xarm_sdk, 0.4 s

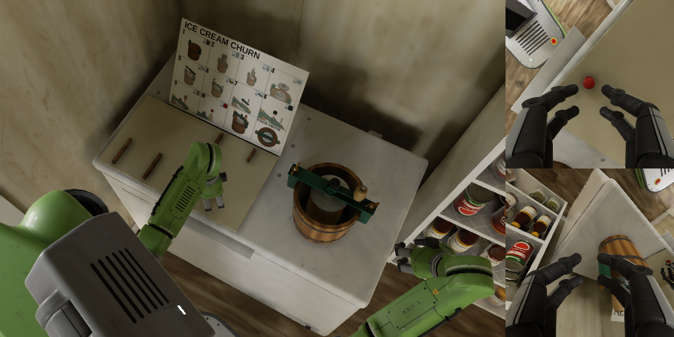R 580 -241 261, 27 36 -89, -80 60 0, 21, tips 18 -19 147, 18 19 147, -18 19 147, -18 -19 147. L 419 277 52, 0 0 -100, 57 82 0, 32, tips 19 24 146, 18 -24 147, -18 -23 147, -18 24 147. Base. Camera 97 -167 1370, 32 29 -90, 66 -75 0
right.set_servo_cartesian([579.9, -241.1, 261.5, -179.8, 26.8, -126.9])
right.set_gripper_position(144)
right.move_thumb(18.4, -18.7, 146.6)
right.move_index(18.4, 18.7, 146.6)
right.move_middle(-18.4, 18.8, 146.7)
right.move_ring(-18.4, -18.9, 146.8)
left.set_servo_cartesian([419.0, 277.4, 52.3, 179.9, 0.1, 145.3])
left.set_gripper_position(214)
left.move_thumb(18.7, 23.6, 146.2)
left.move_index(18.4, -24.1, 146.7)
left.move_middle(-18.4, -23.4, 146.8)
left.move_ring(-18.4, 23.6, 146.7)
base.move(0.0, 0.0, 0.0)

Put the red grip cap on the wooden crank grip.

right.set_servo_cartesian([580.1, -240.9, 261.4, -179.8, 26.8, -126.9])
right.set_gripper_position(145)
right.move_thumb(18.4, -18.8, 146.6)
right.move_index(18.4, 18.8, 146.5)
right.move_middle(-18.4, 19.6, 146.5)
right.move_ring(-18.4, -19.2, 146.9)
left.set_servo_cartesian([417.9, 276.0, 25.6, 180.1, 0.1, 147.0])
left.set_gripper_position(217)
left.move_thumb(18.7, 23.8, 146.2)
left.move_index(18.4, -24.4, 146.8)
left.move_middle(-18.4, -23.7, 146.9)
left.move_ring(-18.4, 23.9, 146.7)
